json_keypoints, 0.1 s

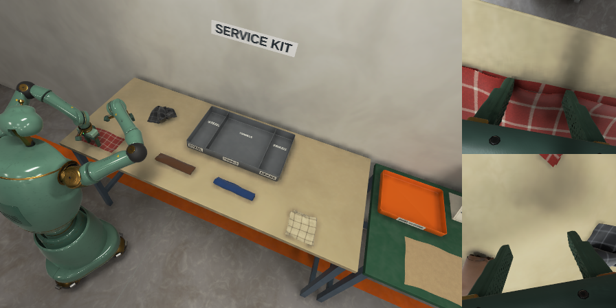R 526 -261 153, 26 0 -97, 69 71 18, 70. L 429 -26 21, 1 1 -100, 3 100 1, 62. Base. Camera -287 -1095 1287, 60 17 -78, 35 -93 7
{"right": {"points": [495.3, -260.3, 269.0, 495.0, -292.5, 144.9, 557.0, -228.8, 161.2]}, "left": {"points": [427.7, -26.4, 140.6, 430.0, 15.5, 20.9, 427.5, -66.5, 20.3]}, "base": [0.0, 0.0, 0.000]}

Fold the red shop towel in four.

{"left": {"points": [426.9, -26.3, 134.8, 429.4, 15.6, 15.1, 426.9, -66.3, 14.4]}}
